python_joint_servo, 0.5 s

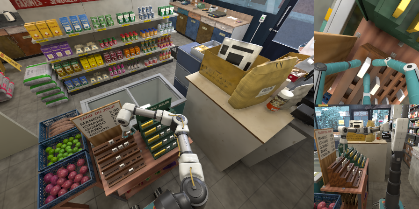R joints 77 33 -75 84 -108 92 49, 602 -102 221, 13 0 -99, -99 1 -13, 28, tips 0 -21 199, 18 10 199, -18 11 199. Torso joints 464. Base. Camera 47 -47 1186, 56 -33 -76, -51 -86 0
arm.servo_j([1.342, 0.584, -1.302, 1.472, -1.878, 1.599, 0.847])
arm.gripper.move(0.028)
arm.move_thumb(0.000, -0.021, 0.199)
arm.move_index(0.018, 0.010, 0.199)
arm.move_middle(-0.018, 0.011, 0.199)
torso.move(0.464)
base.move(0.000, 0.000, 0.000)

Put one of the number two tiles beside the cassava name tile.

arm.gripper.move(0.000)
arm.move_thumb(0.000, -0.005, 0.198)
arm.move_index(0.001, -0.001, 0.198)
arm.move_middle(-0.001, -0.001, 0.198)
